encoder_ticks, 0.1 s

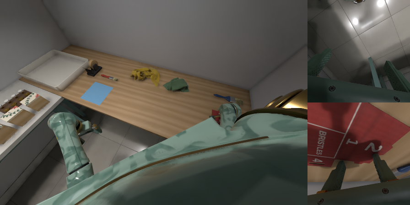R joints -14 -3 51 108 10 -84 75, 139 -583 16, -5 -55 -83, 99 -12 2, 57. L joints 11 -6 6 98 43 -134 43, 394 243 40, 0 0 -100, 0 100 0, 110. Torso joints 442. Base. Head -25 58. Camera 97 -28 644, 48 -22 -85, -42 -91 0
1889,2009,2628,3272,2167,1093,2906,57,2172,1981,2112,3167,2534,526,2536,110,442,0,0,2048,1763,2708

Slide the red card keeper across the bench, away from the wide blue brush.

1879,1995,2599,3295,2210,1055,2905,58,2173,1981,2112,3166,2533,527,2536,110,442,0,0,2048,1764,2708
